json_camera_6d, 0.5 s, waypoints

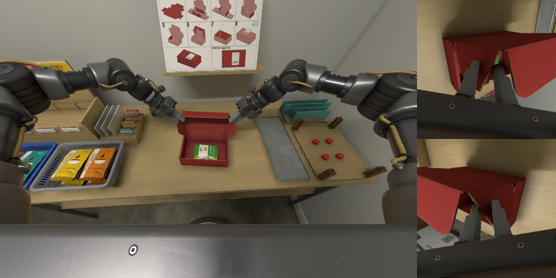R 117 -87 653, -59 46 66, 79 14 60, 18. L -134 -92 658, 59 48 65, 77 -12 -62, 24. Base. Head 0 54. Camera 1532, 0 -59 -81
{"right": {"position": [0.117, -0.087, 0.653], "rotation": [-0.182, -0.876, 0.446, 0.786, 0.143, 0.601], "gripper": 0.018}, "left": {"position": [-0.134, -0.092, 0.658], "rotation": [0.220, -0.870, 0.442, 0.775, -0.119, -0.621], "gripper": 0.024}, "base": [0.000, 0.000, 0.000], "head": [-0.001, 0.943]}

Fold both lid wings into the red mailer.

{"right": {"position": [0.097, -0.058, 0.650], "rotation": [0.062, -0.901, 0.430, 0.721, 0.338, 0.605], "gripper": 0.018}, "left": {"position": [-0.119, -0.063, 0.655], "rotation": [-0.023, -0.901, 0.433, 0.711, -0.319, -0.626], "gripper": 0.020}, "base": [0.001, 0.000, 0.000], "head": [-0.001, 0.943]}
